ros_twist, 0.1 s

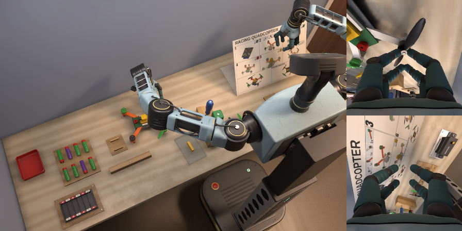R 424 -276 269, 0 0 -100, -96 -27 0, 22, tips 19 -19 131, 19 19 131, -19 19 131, -19 -18 131. L 508 335 73, -18 -29 -94, 86 -50 0, 10, tips 19 13 132, 19 -13 131, -19 -5 130, -19 6 130. Base. Camera -275 679 1477, 42 -23 -88, -44 -90 3

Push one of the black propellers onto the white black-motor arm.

right_twist: {linear: {x: 0.000, y: 0.000, z: 0.000}, angular: {x: 0.00, y: 0.00, z: 0.00}}
right_gripper: {position: 0.022}
right_thumb: {thumb_x: 0.000, thumb_y: 0.000, thumb_z: 0.000}
right_index: {index_x: 0.000, index_y: 0.000, index_z: 0.000}
right_middle: {middle_x: 0.000, middle_y: 0.000, middle_z: 0.000}
right_ring: {ring_x: 0.000, ring_y: 0.000, ring_z: 0.000}
left_twist: {linear: {x: 0.000, y: 0.000, z: 0.000}, angular: {x: 0.00, y: 0.00, z: 0.00}}
left_gripper: {position: 0.000}
left_thumb: {thumb_x: 0.000, thumb_y: -0.007, thumb_z: -0.011}
left_index: {index_x: 0.000, index_y: 0.023, index_z: -0.014}
left_middle: {middle_x: 0.000, middle_y: 0.019, middle_z: -0.015}
left_ring: {ring_x: 0.000, ring_y: -0.019, ring_z: -0.015}
cmd_vel: {linear: {x: 0.000, y: 0.000}, angular: {z: 0.00}}
